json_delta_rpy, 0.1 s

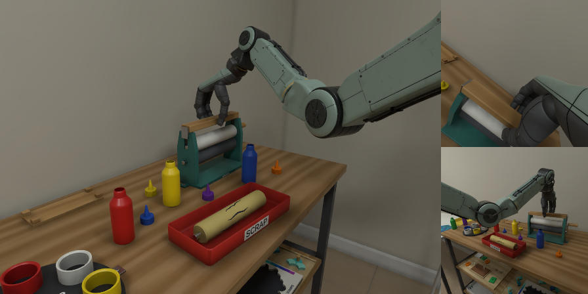R 768 -291 181, 0 2 -100, 100 2 0, 41, tips 21 26 148, 28 85 150, 5 85 149, -16 85 145. Base. Camera 215 469 403, 54 -78 -32, -82 -57 2

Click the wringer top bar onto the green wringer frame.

{"arm": {"position": {"x": -0.1, "y": -0.2, "z": 3.1}, "grip": 0.38, "thumb": {"thumb_x": -0.3, "thumb_y": -3.3, "thumb_z": 0.0}, "index": {"index_x": 0.4, "index_y": 3.7, "index_z": -0.5}, "middle": {"middle_x": 0.0, "middle_y": 2.1, "middle_z": 0.1}, "ring": {"ring_x": 0.0, "ring_y": 3.2, "ring_z": 0.0}}}
